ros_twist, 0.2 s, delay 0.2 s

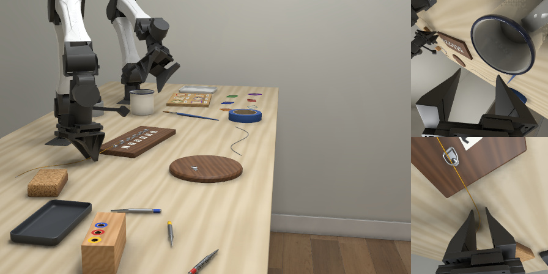R 214 -507 13, -5 -9 -99, 89 -46 0, 26. L 215 37 109, 33 -73 -60, 52 67 -52, 75. Camera 753 -1812 432, -18 95 -26, 98 19 1

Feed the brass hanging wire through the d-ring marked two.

right_twist: {linear: {x: 0.000, y: 0.000, z: 0.000}, angular: {x: 0.00, y: 0.00, z: 0.00}}
right_gripper: {position: 0.000}
left_twist: {linear: {x: 0.000, y: 0.000, z: 0.000}, angular: {x: 0.00, y: 0.00, z: 0.00}}
left_gripper: {position: 0.075}
